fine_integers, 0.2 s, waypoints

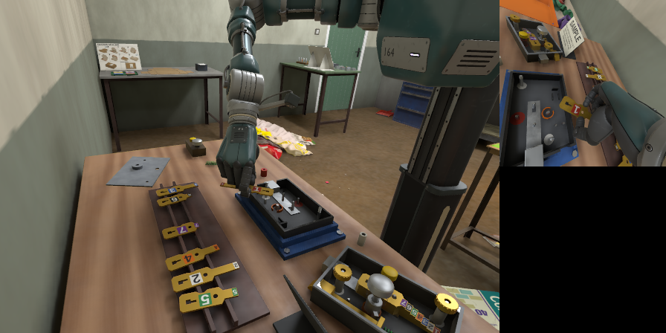R 414 61 62, -11 5 -99, 35 94 1, 13, tips 18 27 107, 17 65 107, 6 45 63, -10 43 57, -22 41 51. Base. Camera 508 532 361, -17 -88 -45, -98 17 4
41381,6127,6227,-5443,-29777,-408,1259,1754,2735,10692,1747,6527,10749,615,4460,6291,-1017,4284,5672,-2208,4133,5124,0,0,0

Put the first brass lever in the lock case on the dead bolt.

40695,6298,6197,-2175,-30270,-141,0,1759,3532,10294,1848,5824,10543,615,4545,6296,-1028,4300,5672,-2201,4216,5129,-11,-10,0
